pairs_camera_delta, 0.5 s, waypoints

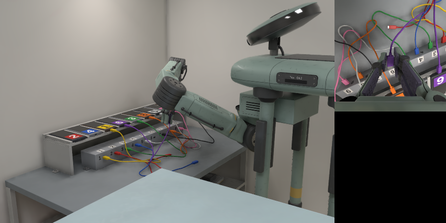R 2 38 1649, -16 98 12, -83 -7 -55, 16. Base. Camera 570, -2 -97 -23

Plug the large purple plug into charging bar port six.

position x=-3 y=-1 z=+3 rotation rx=+0.0 ry=-1.7 rz=+0.2 grip=-7 | base forward=+0 left=+0 turn_left=+0.0
